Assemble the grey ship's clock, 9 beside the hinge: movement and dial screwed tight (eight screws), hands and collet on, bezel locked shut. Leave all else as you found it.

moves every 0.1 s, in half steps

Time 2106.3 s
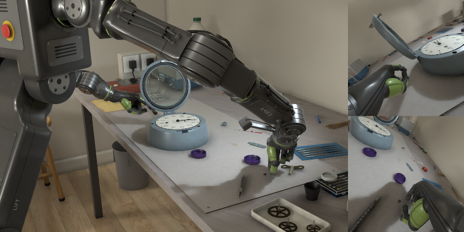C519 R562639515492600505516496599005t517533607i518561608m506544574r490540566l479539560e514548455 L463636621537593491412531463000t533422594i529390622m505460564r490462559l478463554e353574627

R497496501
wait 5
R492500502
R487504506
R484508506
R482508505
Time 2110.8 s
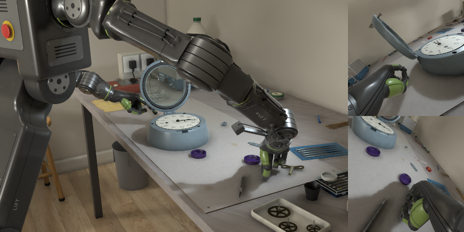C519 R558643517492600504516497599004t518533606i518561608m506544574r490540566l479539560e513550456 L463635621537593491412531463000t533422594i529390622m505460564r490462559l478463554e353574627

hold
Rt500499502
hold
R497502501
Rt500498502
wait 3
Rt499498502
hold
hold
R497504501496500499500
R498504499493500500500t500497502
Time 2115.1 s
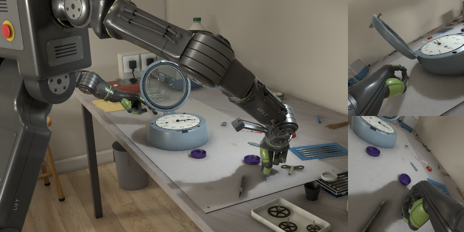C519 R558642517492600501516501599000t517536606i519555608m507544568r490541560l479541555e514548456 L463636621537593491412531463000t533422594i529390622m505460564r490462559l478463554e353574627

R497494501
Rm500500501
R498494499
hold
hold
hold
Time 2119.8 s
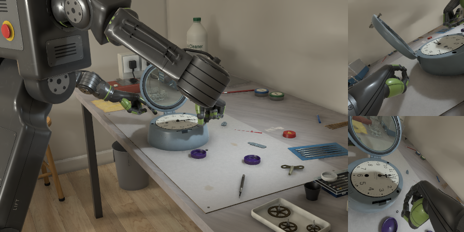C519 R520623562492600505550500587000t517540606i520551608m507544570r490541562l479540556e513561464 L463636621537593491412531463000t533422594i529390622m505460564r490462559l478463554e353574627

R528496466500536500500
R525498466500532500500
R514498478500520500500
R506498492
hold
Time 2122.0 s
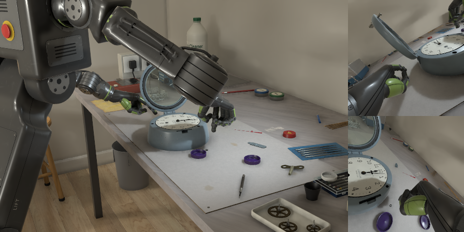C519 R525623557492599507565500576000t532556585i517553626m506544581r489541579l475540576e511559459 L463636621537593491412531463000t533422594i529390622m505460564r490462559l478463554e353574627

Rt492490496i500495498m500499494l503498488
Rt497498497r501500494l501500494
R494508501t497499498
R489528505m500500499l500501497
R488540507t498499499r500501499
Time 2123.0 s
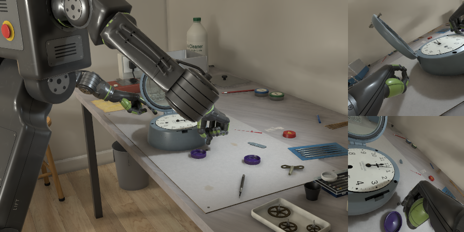C519 R522634559492599507565500576000t521544580i517548624m506544574r490541566l478539560e507568462 L463636621537593491412531463000t533422594i529390622m505460564r490462559l478463554e353574627

R493514503
R494506501
hold
R498498499
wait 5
R499498502
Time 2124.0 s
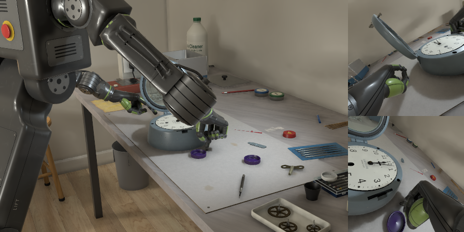C519 R522636559492599507565500576000t521544580i517548624m506544574r490541566l478539560e506570463 L463636621537593491412531463000t533422594i529390622m505460564r490462559l478463554e353574627

R501500506
R501502506
R499502504
R499502502
R499502502
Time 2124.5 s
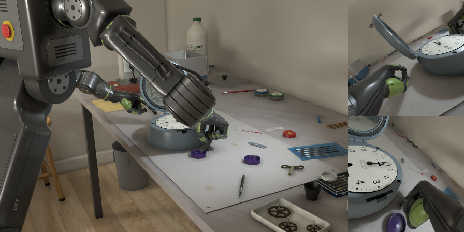C519 R522637561492599507565500576000t521544580i517548624m506544574r490541566l478539560e506571464 L463636621537593491412531463000t533422594i529390622m505460564r490462559l478463554e353574627

R498502499
hold
R498498499
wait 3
R498500499
hold
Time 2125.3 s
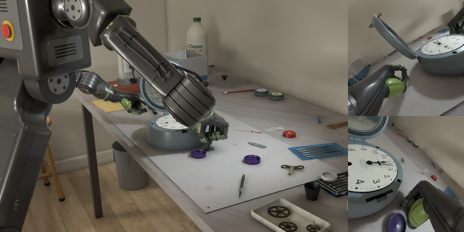C519 R522638561492599507565500576000t521544580i517548624m506544574r490541566l478539560e505571464 L463636621537593491412531463000t533422594i529390622m505460564r490462559l478463554e353574627

hold
R497500501
hold
R498500499i499504502
R498498499
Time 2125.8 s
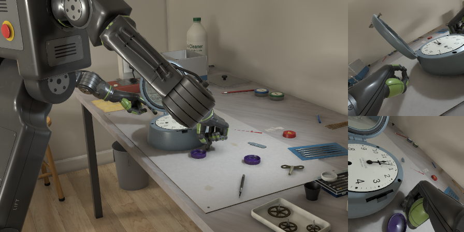C519 R522639561492599507565500576000t521544580i517549625m506544574r490541566l478539560e505572464 L463636621537593491412531463000t533422594i529390622m505460564r490462559l478463554e353574627

Ri500502501
Ri500498499
Ri500498499
Ri500498499
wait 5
R497498498
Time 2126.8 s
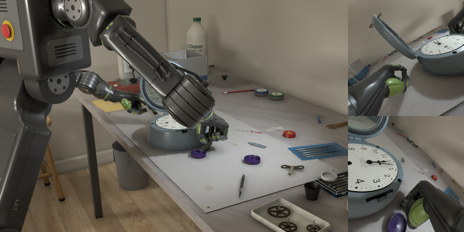C519 R522638561492599507565500576000t521544580i517548624m506544574r490541566l478539560e505572464 L463636621537593491412531463000t533422594i529390622m505460564r490462559l478463554e353574627

R495498497
hold
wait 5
R498500499
hold
R498500499i499503501
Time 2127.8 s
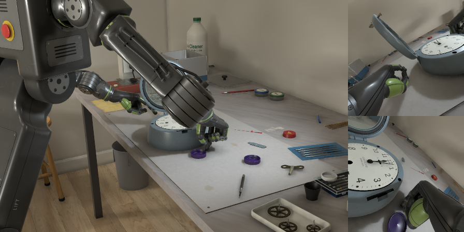C519 R522639560493599507565500576000t521544580i517548624m506544574r490541566l478539560e505572464 L463636621537593491412531463000t533422594i529390622m505460564r490462559l478463554e353574627

R498498499
hold
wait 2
Ri500501501
hold
Ri500500501
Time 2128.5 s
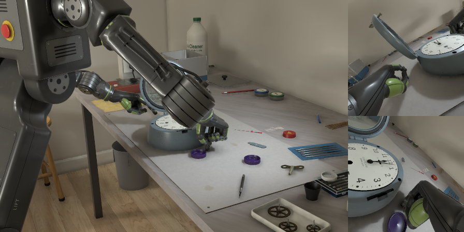C519 R522639560492599507565500576000t521544580i517549625m506544574r490541566l478539560e505572464 L463636621537593491412531463000t533422594i529390622m505460564r490462559l478463554e353574627

Ri500499499
Ri500497499
hold
Ri500501500
Ri500502501
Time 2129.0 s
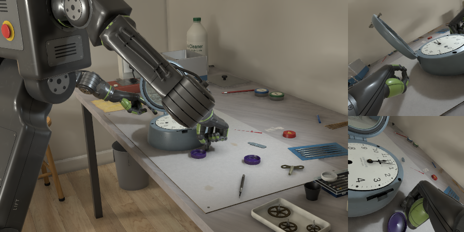C519 R522639560492599507565500576000t521544580i518546624m506544574r490541566l478539560e505572464 L463636621537593491412531463000t533422594i529390622m505460564r490462559l478463554e353574627

hold
Ri500502501
hold
Ri499501500
Ri499501500
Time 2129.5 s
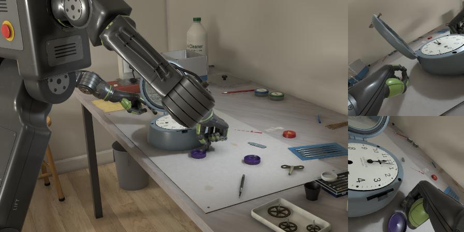C519 R522639560492599507565500576000t521544580i518547624m506544574r490541566l478539560e505572464 L463636621537593491412531463000t533422594i529390622m505460564r490462559l478463554e353574627

hold
Ri500499500
Ri500501500
Ri500499500
Ri499502500
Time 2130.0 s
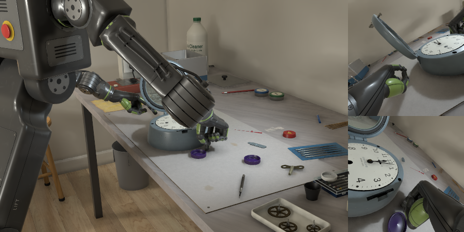C519 R522639560492599507565500576000t521544580i517546624m506544574r490541566l478539560e505572464 L463636621537593491412531463000t533422594i529390622m505460564r490462559l478463554e353574627

Ri500502501
R500500500i500501500
R503500499i500502501
R504500498i500501501
R507500497
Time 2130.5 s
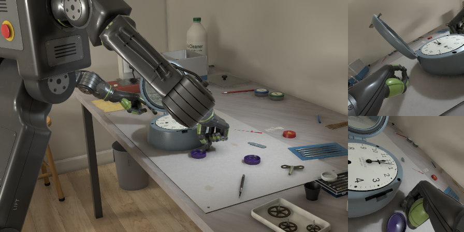C519 R523639560492599507565500576000t521544580i518547624m506544574r490541566l478539560e505571464 L463636621537593491412531463000t533422594i529390622m505460564r490462559l478463554e353574627

R509500497i499500500
R509500497i499502501
R511500498
R512500496
R514500497
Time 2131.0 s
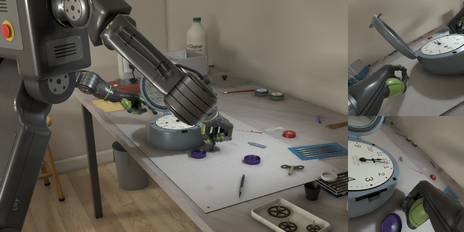C519 R526639560492599507565500576000t521544580i517546624m506544574r490541566l478539560e506570464 L463636621537593491412531463000t533422594i529390622m505460564r490462559l478463554e353574627

R514498497i499503501
R515498496
R515500496i499503501
R516500498
R513500499i499503501
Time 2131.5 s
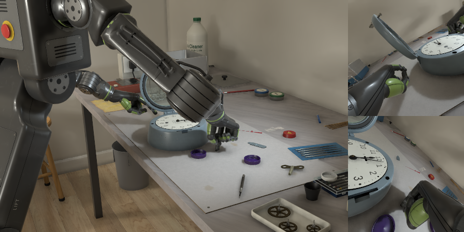C519 R530639559492599507565500576000t521544580i517547624m506544574r490541566l478539560e508569464 L463636621537593491412531463000t533422594i529390622m505460564r490462559l478463554e353574627

R511498498
R509500497
R507500497
R504498498
hold
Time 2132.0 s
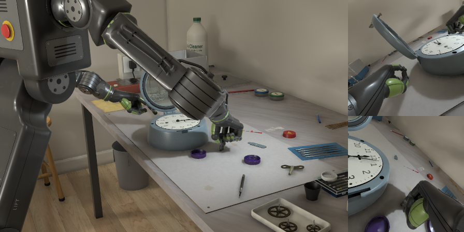C519 R533639559492599507565500576000t521544580i517548625m506544574r490541566l478539560e509568465 L463636621537593491412531463000t533422594i529390622m505460564r490462559l478463554e353574627

hold
hold
R501488496
R504480493
R504476493i500499500
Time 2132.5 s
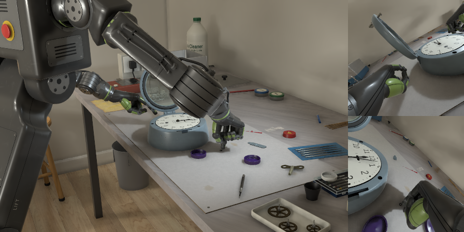C519 R534637558493600507565500576000t521544580i517550625m506544574r490541566l478539560e509566464 L463636621537593491412531463000t533422594i529390622m505460564r490462559l478463554e353574627

R503474495
R504474493
R504476493i500499500
R503484495
hold
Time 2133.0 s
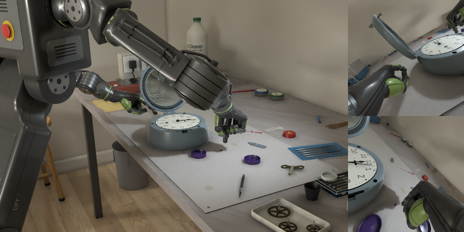C519 R535631556493599507565500576000t521544580i517548624m506544574r490541566l478539560e511562462 L463636621537593491412531463000t533422594i529390622m505460564r490462559l478463554e353574627

hold
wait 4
Rt500500502i499504501
Rt499498517i498513503
Rt497481538i497534504
Rt494458540i497546501l501500500
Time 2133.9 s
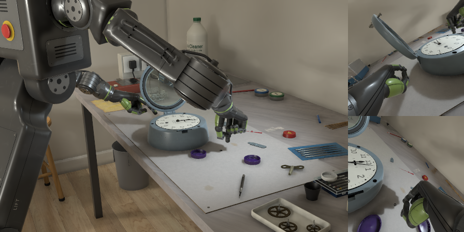C519 R535631556492599507565500576006t519535610i515567628m506544574r490541566l478539560e511562462 L463636621537593491412531463000t533422594i529390622m505460564r490462559l478463554e353574627

Rt496449523i500543498
Rt498467506
Rt500483498
Rt500493498i500509497
Rt500495499
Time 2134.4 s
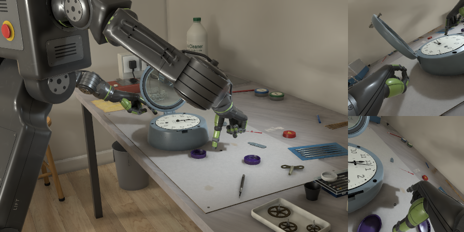C519 R535631557492599507565500576068t515489623i516601625m506544574r490541566l478539560e511562462 L463636621537593491412531463000t533422594i529390622m505460564r490462559l478463554e353574627

Rt500504501i500498500
Rt500515500i500488500
Rt500515499
Rt500512495i500494498
Rt500510489i500491487
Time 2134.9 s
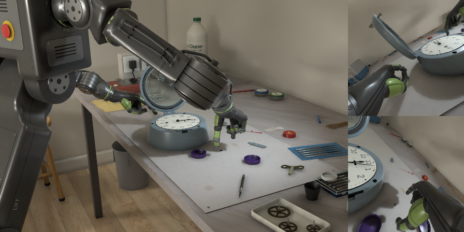C519 R535631557492599507565500576045t516507621i516589625m506544574r490541566l478539560e511562462 L463636621537593491412531463000t533422594i529390622m505460564r490462559l478463554e353574627

Rt500511485i500489483
Rt501511488i501491485
Rt501512493i501491493
Ri501490499
Rt501511499i501488500
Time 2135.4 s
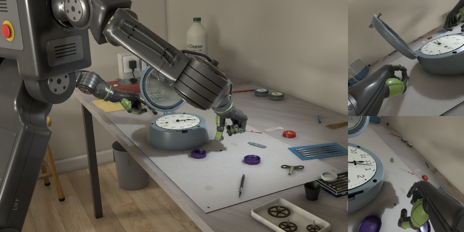C519 R535631556492599507565500576018t517524606i517570608m506543574r490541566l478539560e511562462 L463636621537593491412531463000t533422594i529390622m505460564r490462559l478463554e353574627

Rt501507500i501489500
Ri501495500
Rt500505500i500496500
Rt500498499i501495498m500500499r500500499l501500499
Rt500496500i500498500m500501500r499500500l501500500
